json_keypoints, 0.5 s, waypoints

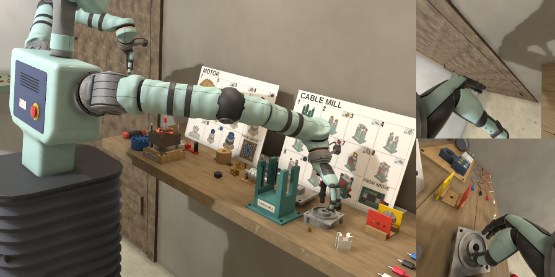R 499 -646 58, 0 0 -100, -46 -89 0, 41, tips 13 13 105, 18 66 105, 3 66 105. L 483 349 262, 0 0 -100, -56 -83 0, 81, tips 13 10 103, 18 -89 104, 3 -90 105. Base. Camera -532 -1280 612, 64 70 -32, 75 -66 6
{"right": {"points": [498.5, -646.3, 177.7, 512.6, -619.5, 57.7, 484.6, -673.3, 57.7], "thumb": [13.1, 12.9, 104.7], "index": [18.1, 66.1, 105.4], "middle": [3.1, 66.1, 105.0]}, "left": {"points": [483.5, 349.7, 382.5, 455.0, 307.9, 262.6, 511.8, 391.0, 262.4], "thumb": [12.8, 10.4, 103.3], "index": [17.8, -89.1, 104.2], "middle": [3.4, -89.6, 105.2]}, "base": [0.0, 0.0, 0.000]}

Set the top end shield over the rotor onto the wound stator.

{"right": {"points": [499.1, -644.3, 177.5, 513.3, -617.6, 57.5, 485.4, -671.4, 57.6], "thumb": [13.0, 13.5, 104.8], "index": [18.1, 66.3, 105.4], "middle": [3.1, 66.2, 105.0]}, "left": {"points": [483.8, 349.8, 382.3, 455.2, 307.9, 262.5, 512.0, 390.9, 262.1], "thumb": [12.7, 10.3, 103.3], "index": [17.8, -89.0, 104.3], "middle": [3.4, -89.5, 105.2]}, "base": [0.0, 0.1, 0.000]}
